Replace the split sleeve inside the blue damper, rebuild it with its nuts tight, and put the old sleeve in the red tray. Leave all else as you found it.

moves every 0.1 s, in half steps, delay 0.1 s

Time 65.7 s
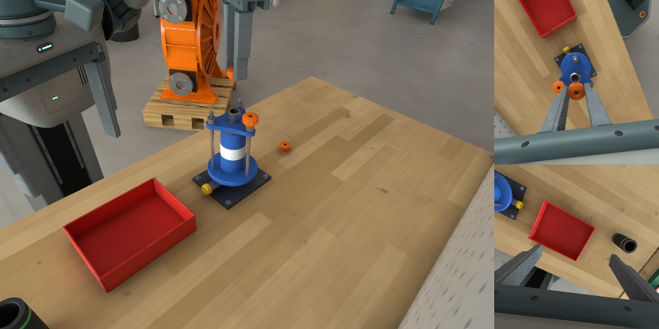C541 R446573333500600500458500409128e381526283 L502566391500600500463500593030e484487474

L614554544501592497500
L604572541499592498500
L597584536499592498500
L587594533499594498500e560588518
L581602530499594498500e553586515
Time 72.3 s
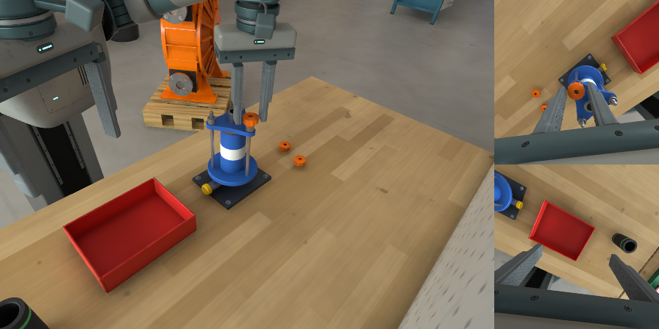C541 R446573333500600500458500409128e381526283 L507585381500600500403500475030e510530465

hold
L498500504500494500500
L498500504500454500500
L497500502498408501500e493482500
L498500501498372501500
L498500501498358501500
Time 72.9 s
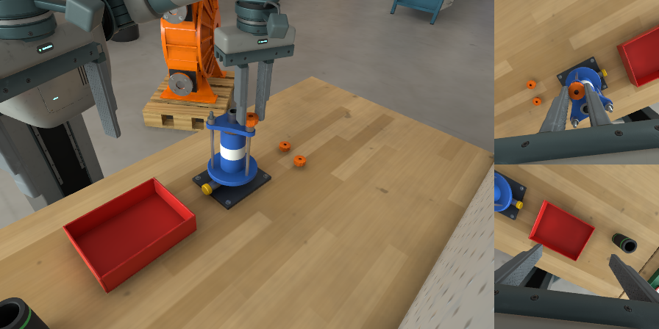C541 R446573333500600500458500409128e381526283 L507585381500600500415501447029e510528466

L498500501498352501500e488472501
L498500501498350501500
L499500503498348501500
L499500503498348501500e486466500
L501500502498348501500
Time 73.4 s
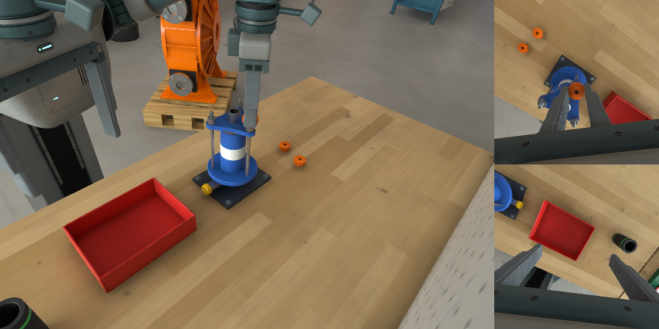C541 R446573333500600500458500409128e381526283 L507585381500600501508501400029e507521466

L501500502498348501500
L499500503498348501500e479462497
L501500504500348500500
L501500504500348500500
L501500504500348500500e471458493
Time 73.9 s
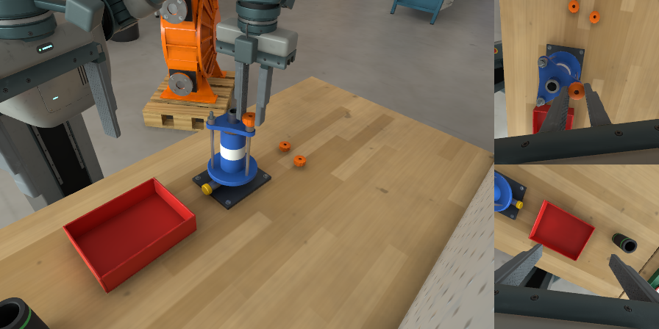C541 R446573333500600500458500409128e381526283 L507585381500600500593500463029e503513466

L501500504500348500500
L499500506500348500500
L499500506500348500500e464456486
L499500506500348500500
L499500506501348502500
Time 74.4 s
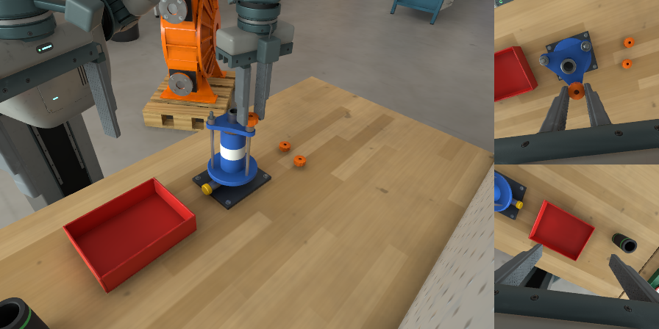C541 R446573333500600500458500409128e381526283 L508585381500600500574500567029e496503465

L497500507501348502500e454456475
L497500507501348502500
L496500505501350502500
L496500505502376499500
L496500505502410499510e484490484
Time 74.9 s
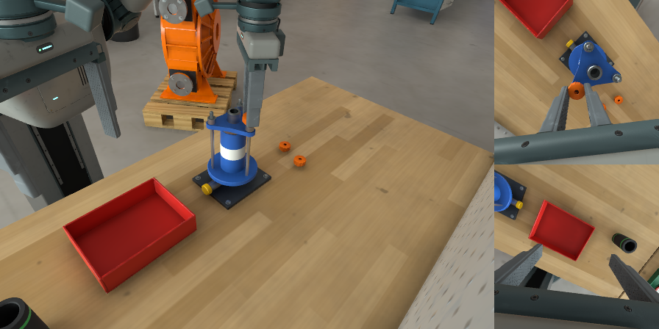C541 R446573333500600500458500409128e381526283 L508585381500600499473501596029e486493461

L496500505502450499500
hold
hold
L499498503500502500500
L498498501500540500500e537534512
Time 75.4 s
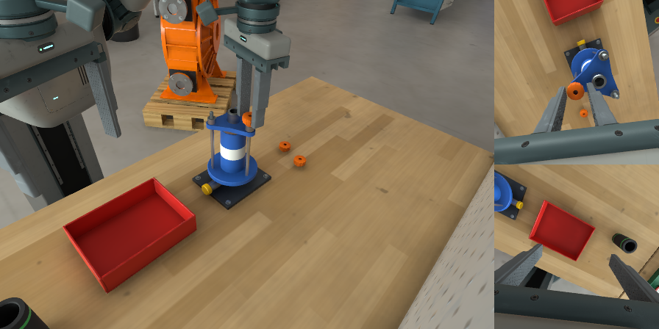C541 R446573333500600500458500409128e381526283 L507585381500600500445500583039e484491460

L499498503500590500500
L501500502500630500500
L502500503500646500500
L499498503500650500500
L497496502500652500500
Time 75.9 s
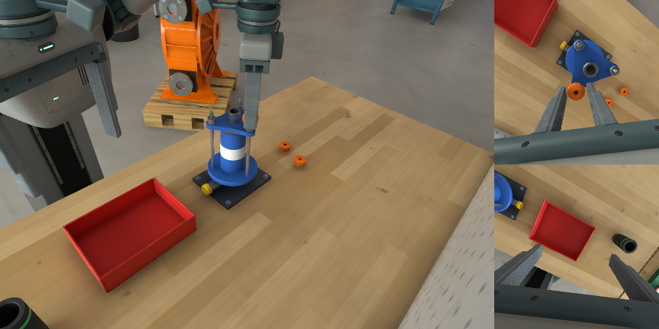C541 R446573333500600500458500409128e381526283 L508585381500600500514500599039e492499463

L498498501500652500500e539552508
L499500503500652500500
L499500503500652500500
L499498503498652501500e531548503
L499498503498652501500
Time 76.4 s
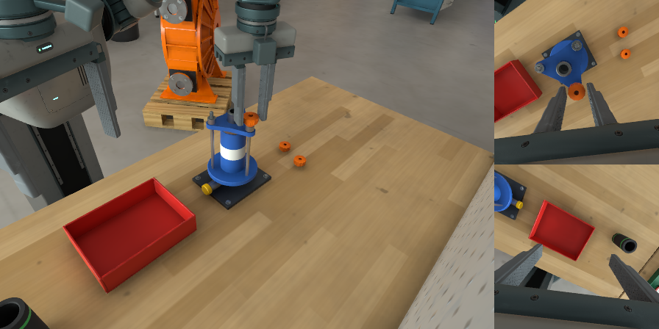C541 R446573333500600500458500409128e381526283 L508585381500600500595499530039e501510466

L499498503500652500500
L498498504500644500500
L499498503500636500500e515532497
L499498503500634500500e511522498
L499498503499640498500
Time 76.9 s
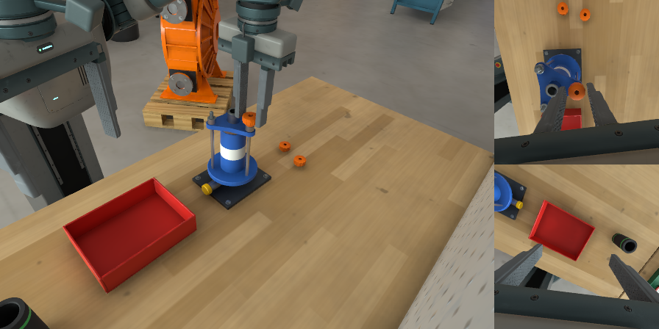C541 R446573333500600500458500409128e381526283 L508585381500600500573500431039e506518467

L497498502499646498500
L498500504500650500500e516538494
L499500503500650500500
L499498503500648500500
L498498501500646500500
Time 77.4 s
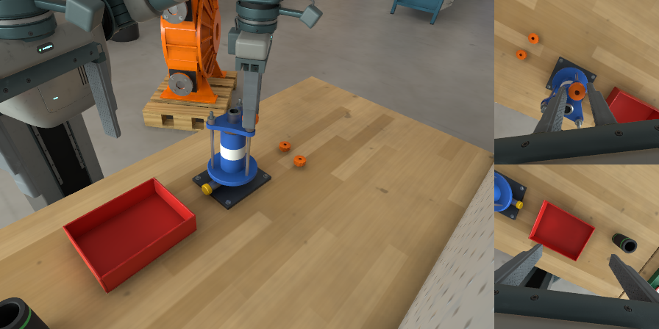C541 R446573333500600500458500409128e381526283 L508585381500600500474500403039e509524466

L498498504501646497500e509530492
L499498503501636497500
L499500503499606498500
L499498503500570500461
L498498504500536500500
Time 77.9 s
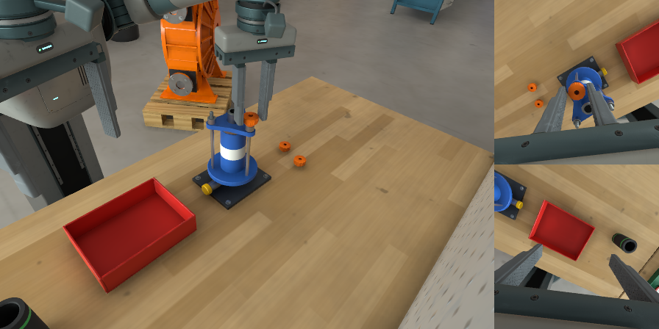C541 R446573333500600500458500409128e381526283 L507585381500600500406500465038e511531465

L499498503
hold
L499498503500486500500
L499498503500444500500
L499498503500398500500e493478500
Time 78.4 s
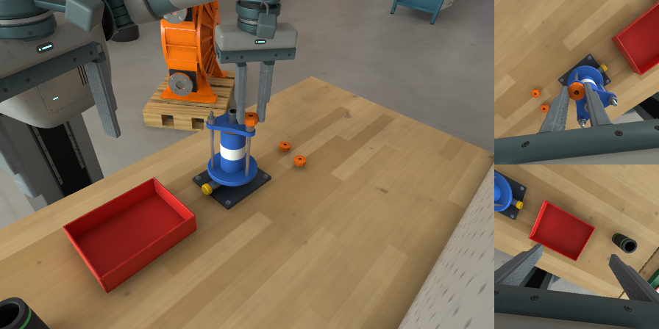C541 R446573333500600500458500409128e381526283 L507585381500600500404500472030e511532465

L499498503500368500500
L499498503500356500500
L499498503500354500500e488470501
L499498503500354500500
L499498503500354500500
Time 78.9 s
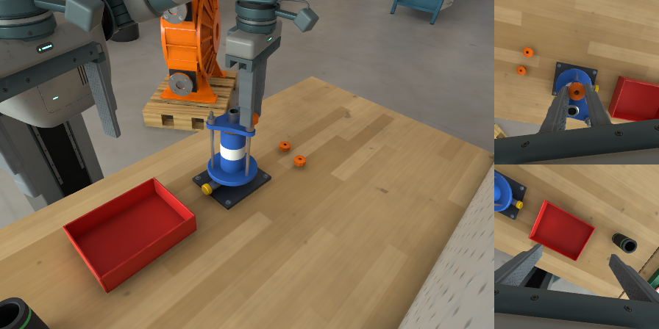C541 R446573333500600500458500409128e381526283 L507585381500600500468500405030e509526466

L499498503498354501500e486466500
L499498503498354501500
L498498504498354501500
L498498504500354500500e480464499
L498498504500354500500
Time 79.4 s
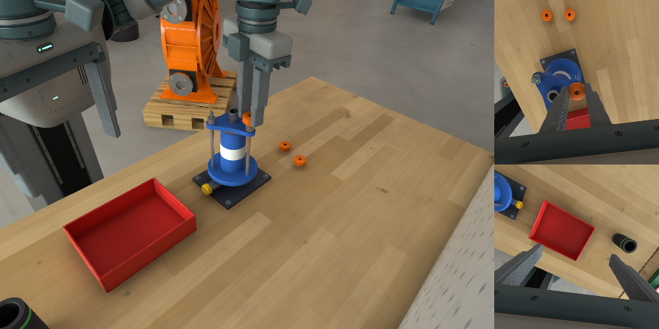C541 R446573333500600500458500409128e381526283 L507585381500600500568500427030e506519466

L498498504500354500500
L498498504500354500500e477462494
L498498504500354500500
L498498504500354500500
L498498504500354500500e468458488
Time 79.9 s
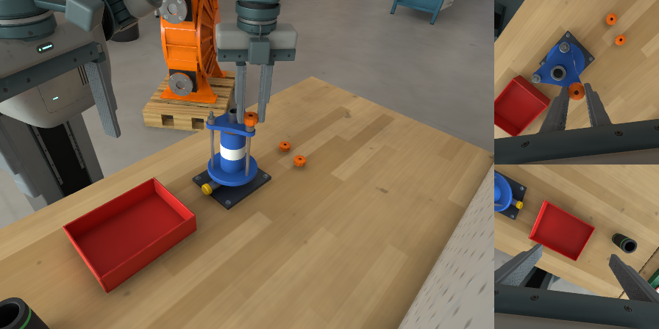C541 R446573333500600500458500409128e381526283 L508585381500600500597500525030e501510466

L498498504500354500500
L498498504500354500500
L498498504500354500500e462458482
L498498504500354500500
L498498504500354500500
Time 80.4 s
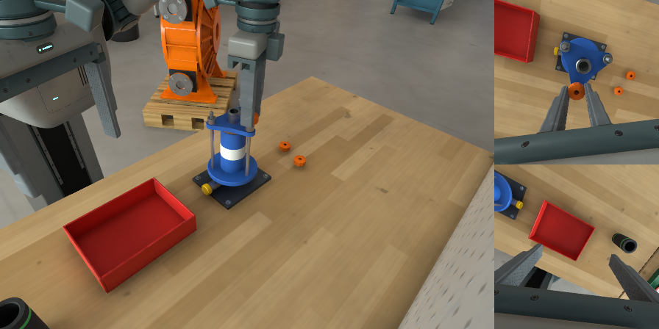C541 R446573333500600500458500409128e381526283 L508585381500600500525500597030e494501464

L498498504500354500500e452458472
L498498504500354500500
L498498504500354500500
L498498504500368500500
L498498504500412500500
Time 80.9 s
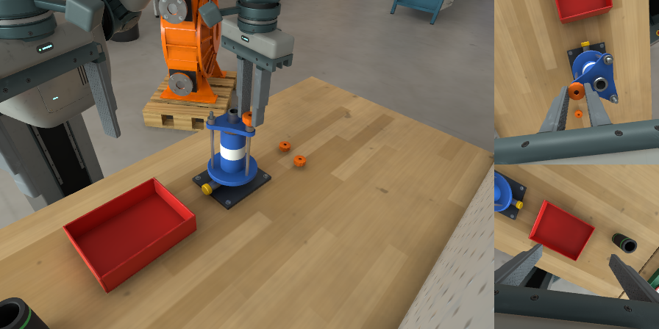C541 R446573333500600500458500409128e381526283 L508585381500600500427500568030e483491459

L498498504500456500500
hold
hold
hold
L498498504500500500510
hold
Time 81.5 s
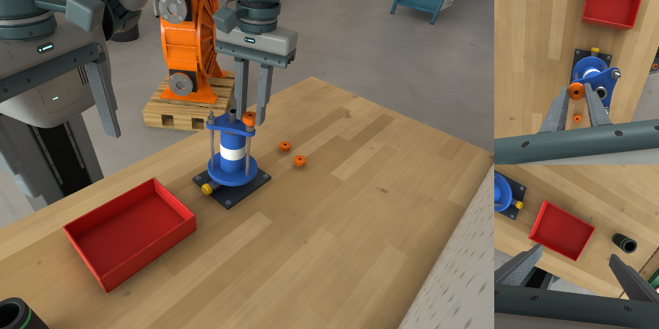C541 R446573333500600500458500409128e381526283 L508585381500600500410500544030e479488457

hold
hold
L498500501500516500500e517516500
L498500501500560500500e560546525
L499500503500606500500
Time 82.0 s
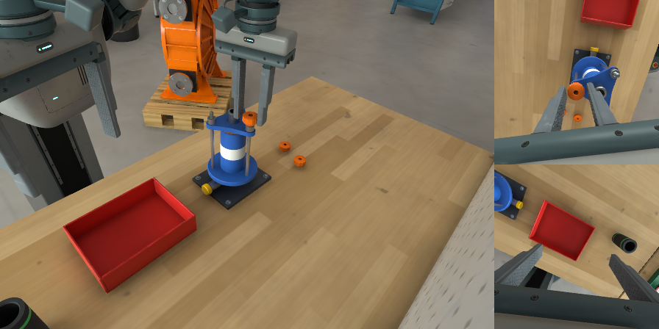C541 R445573333500600500458500409128e381526283 L507585381500600500412500548040e479488457

L503498505500638500500
L503498505499650498500
L499496503497652499500
L497496502498652501500
L497498502500652500500
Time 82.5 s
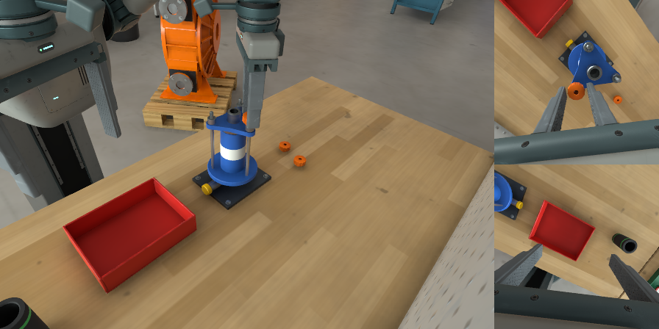C541 R446573333500600500458500409128e381526283 L508585381500600500494500600040e493499464

L499500503500652500500
L499500503499652498500
L499498503500650500500e530548502
L499498503500652500500
L499498503500652500500
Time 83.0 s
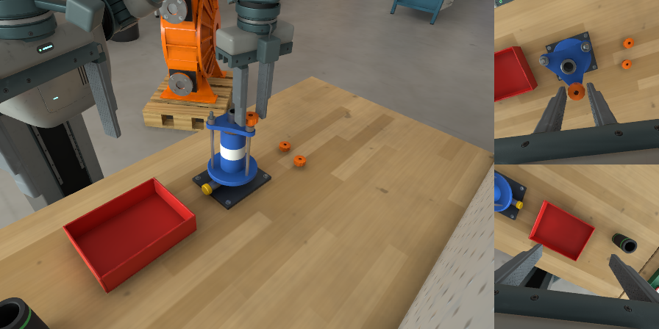C541 R446573333500600500458500409128e381526283 L508585381500600500587500550040e502511466

L499498503500652500500e523544499
L499498503500648500500
L498498504500642500500e512526497
L497498502500634500500
L499498503500636500500
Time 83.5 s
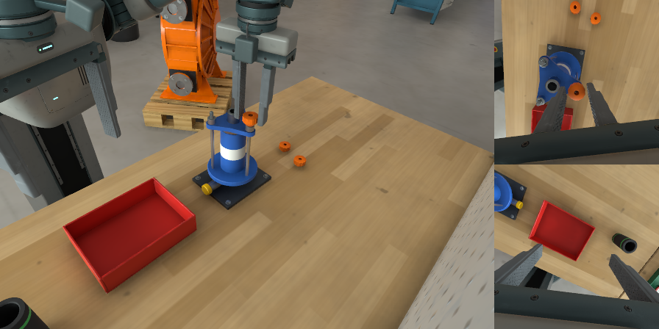C541 R446573333500600500458500409128e381526283 L508585381500600500584500446040e506519466

L499500503500642500500e514534496
L499500503500646500500
L499498503500646500500
L498498504500646500500
L498498504500646500500e511532495
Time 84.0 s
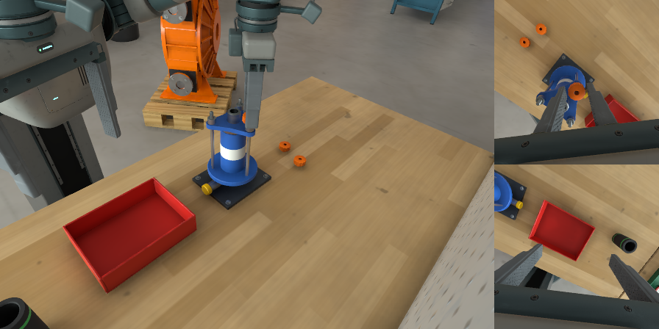C541 R446573333500600500458500409128e381526283 L508585381500600500496500400040e509525466

L499500503500626500500
L499498503500592500460
L499498503500554500500
L499498503500526500500
hold
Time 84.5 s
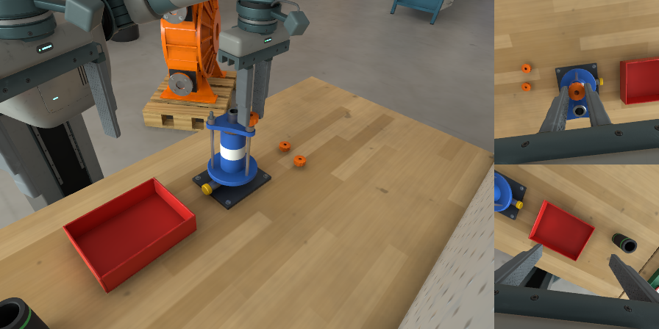C541 R446573333500600500458500409128e381526283 L507585381500600500430500429030e511530465

hold
L498498504499470498500e494482502
L498498504500424500500
L498498504500382500500e486462504
L498498504500362500500
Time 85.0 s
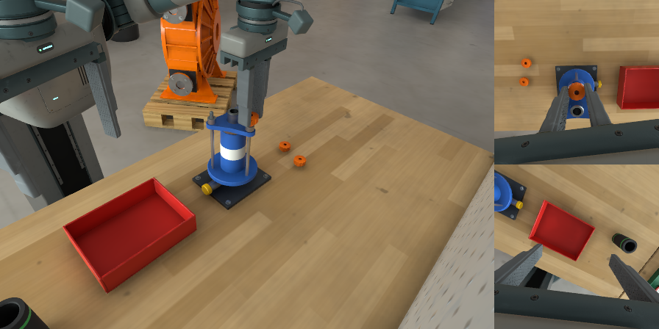C541 R446573333500600500458500409128e381526283 L508585381500600500447500415030e510528466

L498498504500356500500
L498498504500352500500
L498498504500350500500e483464497
L498498504500348500500
L498498504500348500500
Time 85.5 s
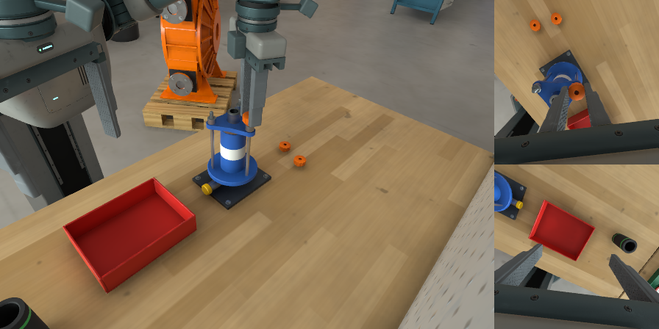C541 R446573333500600500458500409128e381526283 L508585381500600500549500413030e507521467

L498498504500348500500e478462496
L498498504501348502500
L498498504499348503500e473458492
L498498504498348501500
L498498504500348500500
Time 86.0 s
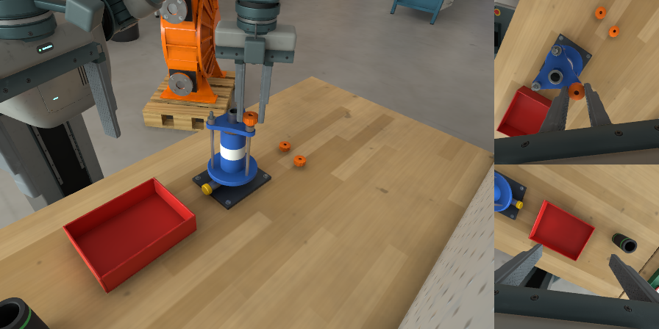C541 R446573333500600500458500409128e381526283 L508585381500600500600500506030e502512466

L498498504500348500500
L498498504501348502500e466458485
L498498504500348500500
L498498504500348500500
L498498504500348500500
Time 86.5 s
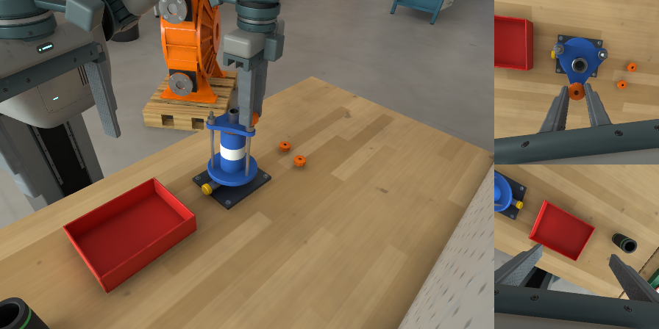C541 R446573333500600500458500409128e381526283 L508585381500600500539500592030e495502464

L498498504500346500500e452456475
L498498504500346500500
L498498504500348500500
L498498504500364500500
L498498504500398500500e474484479
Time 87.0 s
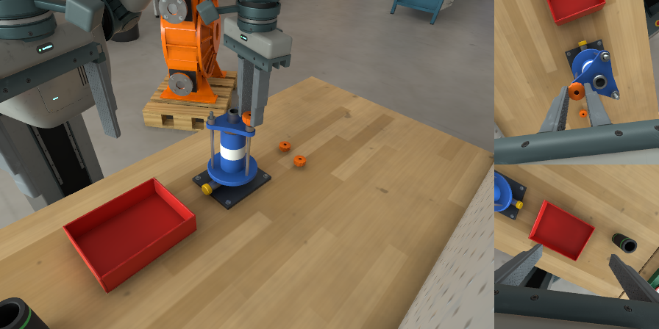C541 R446573333500600500458500409128e381526283 L508585381500600500434500575030e485492460

L498498504500434500510
Le507506496
L499498503500488500500
hold
L499500503500522500500e530526509
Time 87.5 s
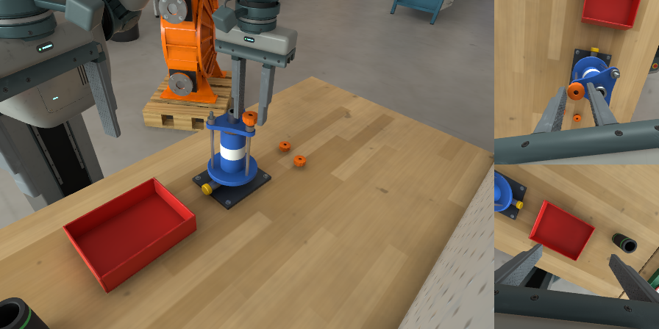C541 R446573333500600500458500409128e381526283 L507584381500600500410500544040e481489458

L497498502500570500500e567556528
L498498504500614500500
L502498503500640500500
L502498503500646500500
L498498501498648501500
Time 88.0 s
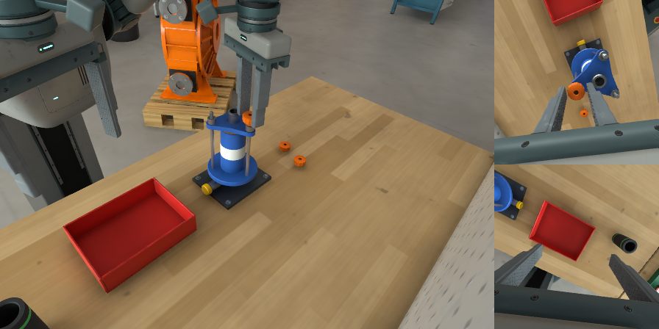C541 R446573333500600500458500409128e381526283 L508585381500600501454500589040e491498463

L497498502498650501500
L499498503498650501500
L501498504499650498500
L499498503499650498500e528546503
L499498503499650498500
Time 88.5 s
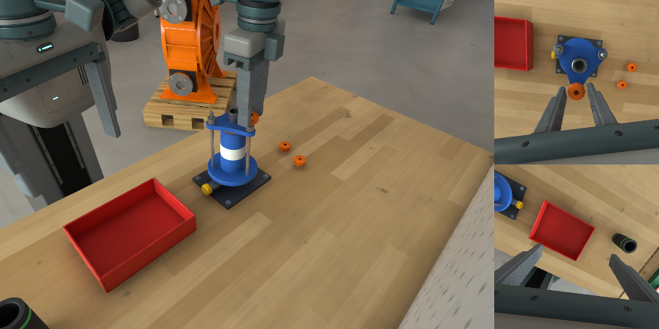C541 R446573333500600500458500409128e381526283 L508584381500600500558500581040e501509466

L497498502500650500500
L499498503500650500500e524544496
L499500503500650500500
L501500504500646500500e514528496
L498500504500640500500
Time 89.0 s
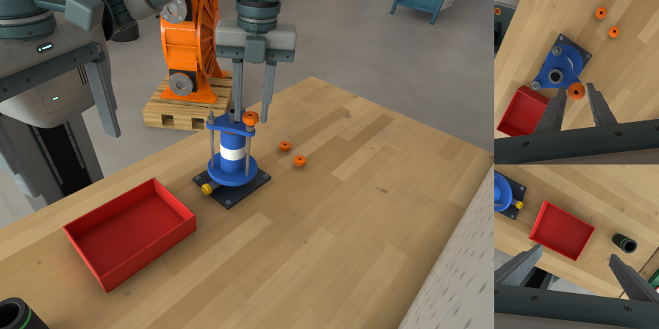C541 R446573333500600500458500409128e381526283 L508584381500600500599500484040e506518467

L498498504500636500500
L497498502500638500500e513532494
L499498503500644500500
L499498503500648500500
L499498503500650500500
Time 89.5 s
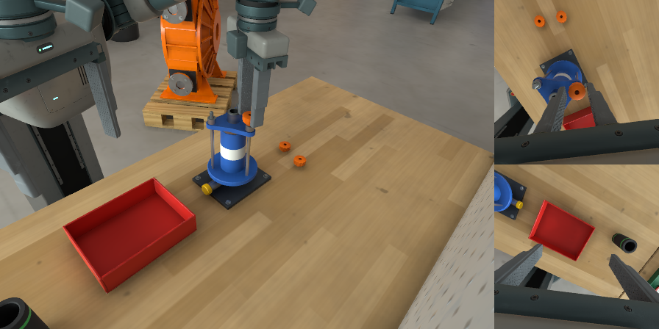C541 R446573333500600500458500409128e381526283 L507584381500600500537500407040e508523466

L499498503500650500500e510532493
L499498503499650498500
L499498503499650498500
L498500504499648498500
L499500503502646499500e506526491
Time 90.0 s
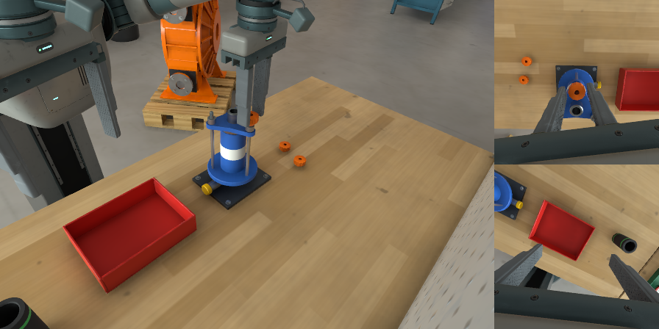C541 R446573333500600500458500409128e381526283 L508584381500600500434500425040e511530466

L499500503502638499500
L498498501500598500500
L497498502500552500500
hold
hold
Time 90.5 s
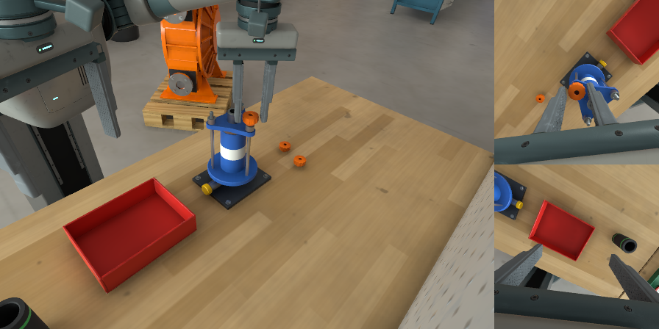C541 R446573333500600500458500409128e381526283 L507585381500600500400500490040e512535464

hold
L499498503500500500460
hold
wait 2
L499498503500492500500e498494501
L499498503500452500500e491468504
